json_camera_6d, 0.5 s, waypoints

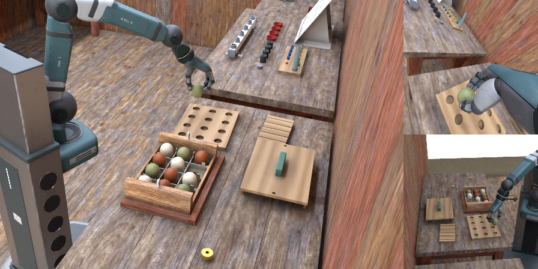R -15 -175 1653, -10 81 58, 97 -5 24, 35, tips 15 22 124, 21 72 125, 4 72 125. Base. Camera 858, 6 -84 -54
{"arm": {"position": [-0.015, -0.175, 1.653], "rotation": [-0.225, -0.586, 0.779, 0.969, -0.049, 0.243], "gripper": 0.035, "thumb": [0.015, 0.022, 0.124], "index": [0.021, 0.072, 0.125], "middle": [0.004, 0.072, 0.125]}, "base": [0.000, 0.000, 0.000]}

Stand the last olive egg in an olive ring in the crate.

{"arm": {"position": [-0.013, -0.141, 1.550], "rotation": [-0.013, -0.591, 0.807, 0.995, 0.070, 0.068], "gripper": 0.019, "thumb": [0.016, 0.033, 0.122], "index": [0.021, 0.065, 0.124], "middle": [0.005, 0.067, 0.124]}, "base": [0.000, 0.000, 0.000]}
